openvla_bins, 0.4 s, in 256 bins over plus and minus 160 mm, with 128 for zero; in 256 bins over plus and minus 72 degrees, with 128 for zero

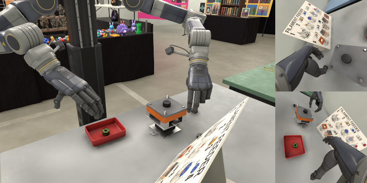R -176 55 583, 0 90 44, 97 11 -21, 96, tips 16 -24 117, 21 117 118, 4 118 119, -12 118 115, -28 115 95. L 186 48 686, 0 90 43, 15 -43 89, 37, tips 15 -21 124, 23 -73 125, 7 -73 126, -10 -41 66, -21 -40 59. Base. Camera 472, 0 -90 -44

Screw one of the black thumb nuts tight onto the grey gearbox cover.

128 128 128 128 128 128 255 128 128 128 128 128 128 128 128 128 128 128 128 128 128 128 159 178 135 129 131 130 100 128 128 128 128 128 128 128 128 128 128 128 128 128 129 129 128 128 128
